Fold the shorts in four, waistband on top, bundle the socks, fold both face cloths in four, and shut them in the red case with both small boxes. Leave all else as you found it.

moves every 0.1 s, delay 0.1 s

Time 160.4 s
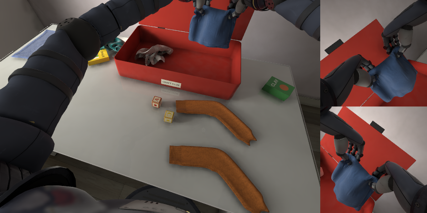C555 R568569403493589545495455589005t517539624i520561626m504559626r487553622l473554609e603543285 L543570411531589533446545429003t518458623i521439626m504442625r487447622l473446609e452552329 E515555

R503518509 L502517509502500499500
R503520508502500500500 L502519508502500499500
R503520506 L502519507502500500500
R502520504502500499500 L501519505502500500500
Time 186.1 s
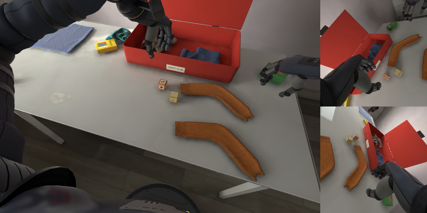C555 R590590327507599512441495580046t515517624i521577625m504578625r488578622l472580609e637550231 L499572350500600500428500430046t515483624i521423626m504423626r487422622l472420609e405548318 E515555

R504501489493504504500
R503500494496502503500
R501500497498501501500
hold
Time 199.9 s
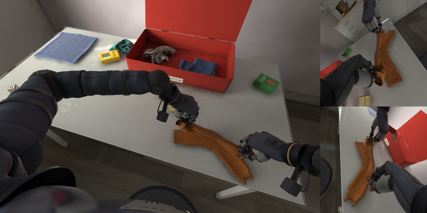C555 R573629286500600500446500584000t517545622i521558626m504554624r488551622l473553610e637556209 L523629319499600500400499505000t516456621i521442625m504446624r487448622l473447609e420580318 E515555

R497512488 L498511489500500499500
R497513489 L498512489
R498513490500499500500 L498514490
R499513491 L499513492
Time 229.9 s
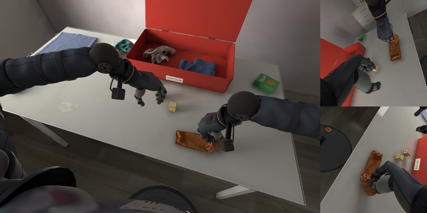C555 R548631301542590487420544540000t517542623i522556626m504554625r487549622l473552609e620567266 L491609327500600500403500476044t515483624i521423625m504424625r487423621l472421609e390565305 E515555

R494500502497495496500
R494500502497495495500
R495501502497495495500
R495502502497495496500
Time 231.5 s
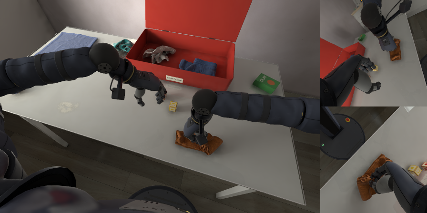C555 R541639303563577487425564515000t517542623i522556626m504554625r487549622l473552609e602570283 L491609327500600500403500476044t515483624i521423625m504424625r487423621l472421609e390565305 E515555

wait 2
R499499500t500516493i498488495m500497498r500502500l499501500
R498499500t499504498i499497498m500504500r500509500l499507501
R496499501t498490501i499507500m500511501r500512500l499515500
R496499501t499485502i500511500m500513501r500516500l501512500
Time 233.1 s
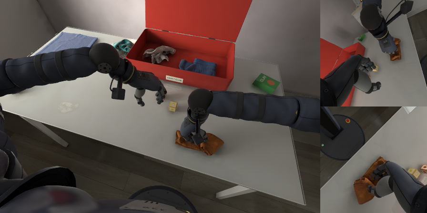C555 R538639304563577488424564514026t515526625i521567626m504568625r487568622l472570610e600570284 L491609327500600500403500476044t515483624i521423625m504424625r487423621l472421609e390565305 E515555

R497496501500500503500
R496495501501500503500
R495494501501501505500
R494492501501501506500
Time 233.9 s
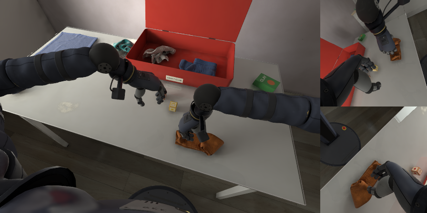C555 R534634305552585490417553516031t515524625i521570626m504570625r487570622l472572610e604569282 L491609327500600500403500476044t515483624i521423625m504424625r487423621l472421609e390565305 E515555

R503488500502502508500
R504487499502502508500
R506487498502503508500
R506488499502503508500
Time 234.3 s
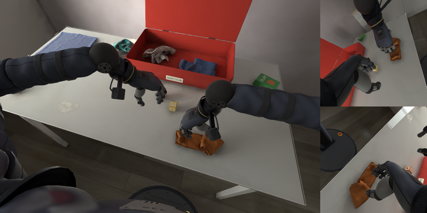C555 R535630305542590491412543519049t515515625i521579626m504579626r487579622l473581610e610567277 L491609327500600500403500476044t515483624i521423625m504424625r487423621l472421609e390565305 E515555

R507490499501503507500
R508492499501503507500t500497500i500503500m500503500r500503500l500503500
R508494498502503507500
R509496498502503507500
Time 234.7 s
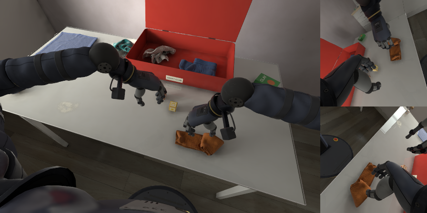C555 R537625304530595492408531525051t515514625i521580626m504580626r487580622l472582610e617567271 L491609327500600500403500476044t515483624i521423625m504424625r487423621l472421609e390565305 E515555

R511498498502503507500
R513500497502504507500
R514501496503504507500
R516500495503504507500
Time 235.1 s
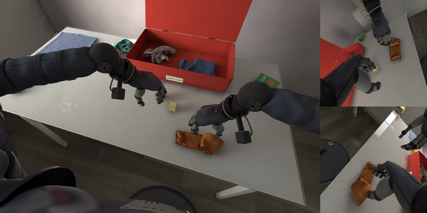C555 R541624303520598494407521530055t515512625i521582626m504582625r487582622l473585609e623567262 L491609327500600500403500476044t515483624i521423625m504424625r487423621l472421609e390565305 E515555

R519501495502504507500
R520501495502504507500
R520501495502503506500
R518500495502503505500
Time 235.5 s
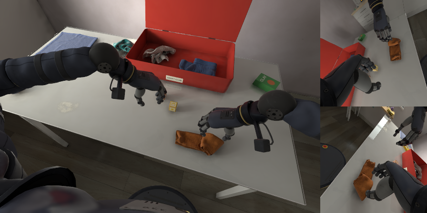C555 R548624302511599496407511535055t515512625i521582626m504582625r487582622l473585609e630567249 L491609327500600500403500476044t515483624i521423625m504424625r487423621l472421609e390565305 E515555

R515501495502503505500
R513501496501502504500
R510501497501501503500
R507500499
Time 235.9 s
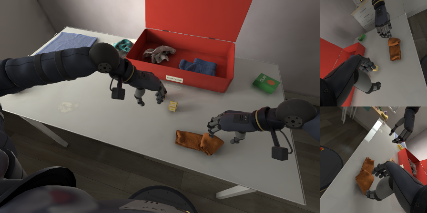C555 R554624300502600499408502540055t515512625i521582626m504582625r487582622l473585609e634566238 L491609327500600500403500476044t515483624i521423625m504424625r487423621l472421609e390565305 E515555

R503500499500501501500
hold
R500500500500500500500
hold
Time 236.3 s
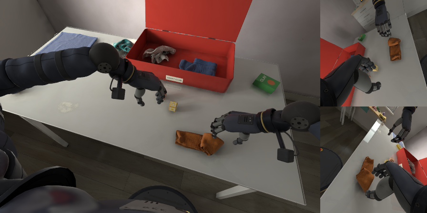C555 R557625299500600500409500541055t515512625i521582626m504582625r487582622l473585609e634566236 L491609327500600500403500476044t515483624i521423625m504424625r487423621l472421609e390565305 E515555

Rt500504500i500496500m500496500r500496500l500497500
R499501500500501500500i500498500m500499500l500495500
R499501500500503501500t501512498i500494499m500497499r500496500
R498502499501504502500t500503500i500498500m500499500
R498503499502505502500t501510498i500494499m500495499
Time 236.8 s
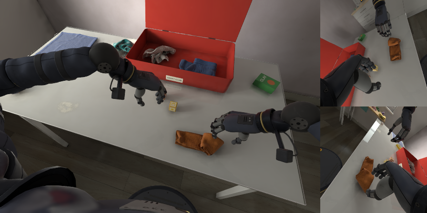C555 R557625300500600500409500541049t515515625i521579626m504580625r487579622l473581610e634566236 L491609327500600500403500476044t515483624i521423625m504424625r487423621l472421609e390565305 E515555

R497506499501507502500t500496500i500501500m500498500
R497509500502509502500i500501500
R496514500502511503500
R496518499502511504500
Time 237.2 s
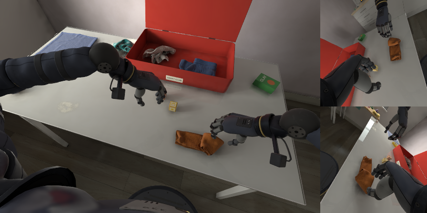C555 R555627299497600502414496551043t515519624i521577625m504577625r487578622l473580609e635567233 L491609327500600500403500476044t515483624i521423625m504424625r487423621l472421609e390565305 E515555

R496519499502510504500
R497518499502509503500
R497517499502508502500
R498517499502506501500
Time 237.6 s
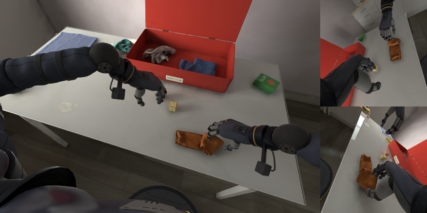C555 R553635299492599506423490563045t515517624i521577625m504577625r487578622l473580609e634571230 L491609327500600500403500476044t515483624i521423625m504424625r487423621l472421609e390565305 E515555

R498514500501504500500
R499511500500503500500e499504501
R499506500
hold
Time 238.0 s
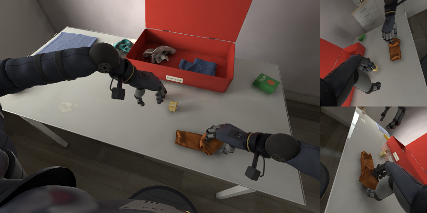C555 R553641299491599508428488568045t515517624i521577625m504577625r487578622l473580609e633575230 L491609327500600500403500476044t515483624i521423625m504424625r487423621l472421609e390565305 E515555

hold
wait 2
R500501500
R500502500
hold
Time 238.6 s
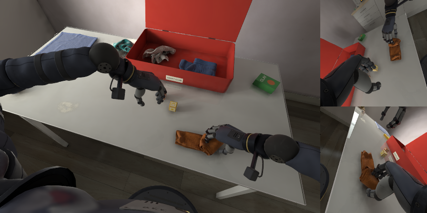C555 R553642299491599508428488569045t515517624i521577625m504577625r487578622l473580609e633575230 L491609327500600500403500476044t515483624i521423625m504424625r487423621l472421609e390565305 E515555

R500501500
R500501500
R500502500
hold
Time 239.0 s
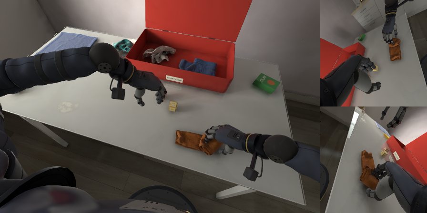C555 R553642299491599508428488569045t515517624i521577625m504577625r487578622l473580609e633575230 L491609327500600500403500476044t515483624i521423625m504424625r487423621l472421609e390565305 E515555

hold
R500501500
R500502500
hold
Rt500502500i500499500r500494500l500494500
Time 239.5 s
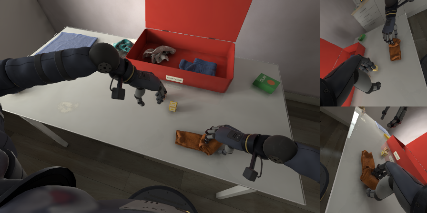C555 R552643299491599508428488569045t515517624i521577625m504577625r487578622l473580609e633575230 L491609327500600500403500476044t515483624i521423625m504424625r487423621l472421609e390565305 E515555

Rt500509500i500495500m500498500
R499500501t500504500m500496500l500496500
Rt500503500i500496500m500496500
R499501501t500502500i500495500m500496500r500497500l500497500
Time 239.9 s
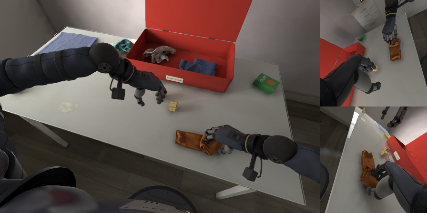C555 R552643299491599508428488568037t515522624i521574625m504575625r487572622l473574609e633575230 L491609327500600500403500476044t515483624i521423625m504424625r487423621l472421609e390565305 E515555

R499501501m500496500
R499501501t500503500i500495500m500496500r500495500l500496500
R499502501t500503500i500495500m500496500l500496500
R499502501i500495500m500496500r500495500l500495500
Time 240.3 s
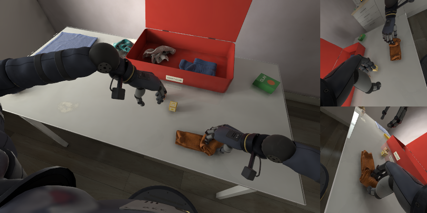C555 R552643300491599508428488569031t515524624i521569625m504570625r487569622l473571610e633576231 L491609327500600500403500476044t515483624i521423625m504424625r487423621l472421609e390565305 E515555

R499502501t500503500i500495500m500496500l500496500
Rt500503501i500495500m500496501r500495500l500495500
R499502501t500503501i500494500m500496501l500496500
Rt500510500i500494500m500495500r500494500l500494500
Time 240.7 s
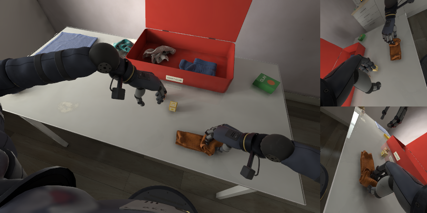C555 R551643300491599508428488568024t515526624i521565626m504566625r487564622l473566610e632576231 L491609327500600500403500476044t515483624i521423625m504424625r487423621l472421609e390565305 E515555

Rt500506500i500494500m500494500
R500503500t500507499i500493499m500494499r500494500l500494500
R499503501t500507499i500492499m500494500r500494500l500494500
Ri499492499m500494499r500494500l500494500
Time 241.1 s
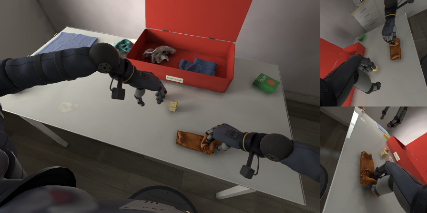C555 R551643301491599508428488568013t515532625i522560626m504560626r487557622l473559610e632577232 L491609327500600500403500476044t515483624i521423625m504424625r487423621l472421609e390565305 E515555

R500502499t500502499i499498499m500494500r500494500l500494500
Rm500494499r500494499l500494500
Rm500494499r500495499
Rm500493499
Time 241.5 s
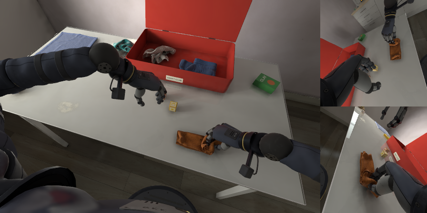C555 R551643301491599508428488569010t515531625i521557626m504555626r487550622l472551610e632577232 L491609327500600500403500476044t515483624i521423625m504424625r487423621l472421609e390565305 E515555

hold
R500503500500500500500t500508498i500497499m501497498r500501500l500502499
Rt501517495i500492498m501496497l500501499
Rt502525491i500488496m501493496
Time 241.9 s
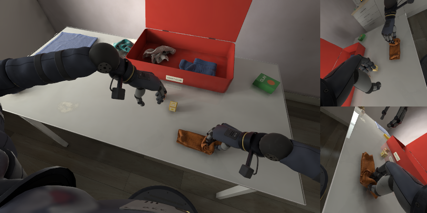C555 R551643301491599508428488568009t515531625i521557625m503552627r487547621l473549610e632577232 L491609327500600500403500476044t515483624i521423625m504424625r487423621l472421609e390565305 E515555

Rt502526490i499488495
Rt502525491
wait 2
R500499500i500488496m501491496r500499500
R499497500499499499500
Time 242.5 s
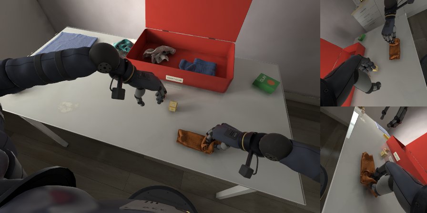C555 R551643301491599509428488568005t515534624i520556625m504554626r487549622l473550609e632577232 L491609327500600500403500476044t515483624i521423625m504424625r487423621l472421609e390565305 E515555

R498495500499498498500
R497492500499498498500t502525491i499487495l500499500
R497489501499498498500r501499500
R496488502498498497500m500490496
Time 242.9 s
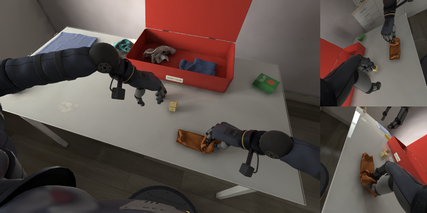C555 R550641301493599507427490567005t515534625i521556626m505554626r487549622l473550609e632576233 L491609327500600500403500476044t515483624i521423625m504424625r487423621l472421609e390565305 E515555

R494489502498497496500t502525490r500498500
R493490502498496496500
R494492502498496495500i499486495
R493493502498496495500t502526490m500490495
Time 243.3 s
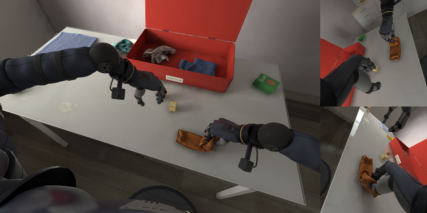C555 R548636302498600504423496564005t515535625i521556626m504553627r487548622l473549609e631575238 L491609327500600500403500476044t515483624i521423625m504424625r487423621l472421609e390565305 E515555

R493495502497496495500
R493495502497496495500m501490495
R494496502497496495500m501490495
R494497502498496495500
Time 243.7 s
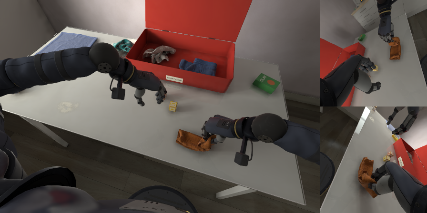C555 R546634303505600501420504560005t515534625i520555626m504553627r487547622l473549609e629575245 L491609327500600500403500476044t515483624i521423625m504424625r487423621l472421609e390565305 E515555

R493497502498496495500
R493497502497496495500
R493497502497496495500
R493497502498496495500
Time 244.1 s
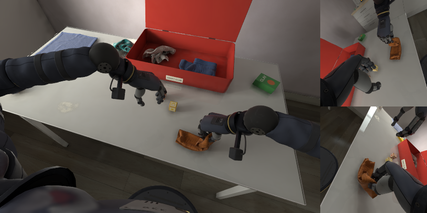C555 R543633303513599498417512554005t515534625i520555626m503553626r487547622l473549609e626575252 L491609327500600500403500476044t515483624i521423625m504424625r487423621l472421609e390565305 E515555

R493498502498496495500
R493498503498496495500
R493499502497495495500
R493499502497495494500
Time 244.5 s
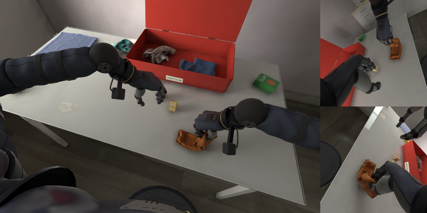C555 R540632304520598496415520549005t516534625i520555626m503552626r487547622l473549609e622575259 L491609327500600500403500476044t515483624i521423625m504424625r487423621l472421609e390565305 E515555

R494499502498496494500
R493500502498496495500
R493500502497496495500
R493500502497496495500
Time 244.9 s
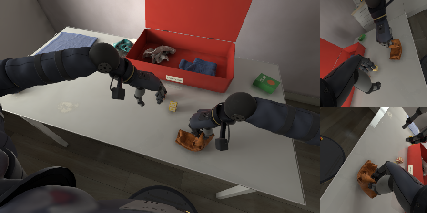C555 R538631305528596494414528542004t516534625i520555626m503552626r487547622l473549609e618574266 L491609327500600500403500476044t515483624i521423625m504424625r487423621l472421609e390565305 E515555

R494500502498496495500
R494501502498496495500
R493501502498496495500
R493501502497496495500
